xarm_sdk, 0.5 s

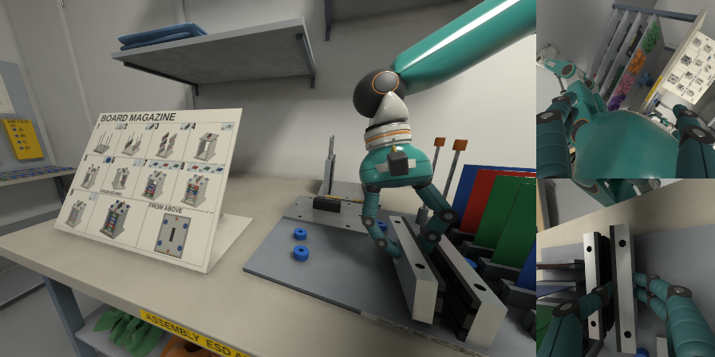R 184 -371 63, -34 17 -93, 90 33 -27, 18, tips 0 -19 144, 12 16 146, -12 17 146. L 95 362 85, 40 -71 -58, 61 -27 75, 126, tips 0 75 145, 12 -74 147, -12 -74 147. Base. Head -46 16. Camera 173 -68 230, 67 -69 -28, -72 -70 0
right.set_servo_cartesian([184.0, -371.4, 63.0, -163.6, -15.4, 105.6])
right.set_gripper_position(124)
right.move_thumb(0.0, -19.0, 143.7)
right.move_index(11.5, 15.9, 146.1)
right.move_middle(-11.5, 17.1, 145.9)
left.set_servo_cartesian([94.6, 362.1, 85.1, 127.9, 18.9, 43.4])
left.set_gripper_position(850)
left.move_thumb(0.0, 75.1, 145.4)
left.move_index(11.5, -74.0, 146.5)
left.move_middle(-11.5, -74.1, 146.5)
base.move(0.0, 0.0, 0.0)
head.move(-45.9, 16.1)

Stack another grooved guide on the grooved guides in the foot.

right.set_servo_cartesian([221.0, -395.8, 150.2, -164.3, -15.4, 90.9])
right.set_gripper_position(26)
right.move_thumb(0.0, 11.0, 127.3)
right.move_index(11.5, -11.3, 133.0)
right.move_middle(-11.5, -9.2, 133.6)
left.set_servo_cartesian([94.3, 362.4, 85.0, 127.9, 18.9, 43.4])
base.move(-0.1, 0.0, 0.0)
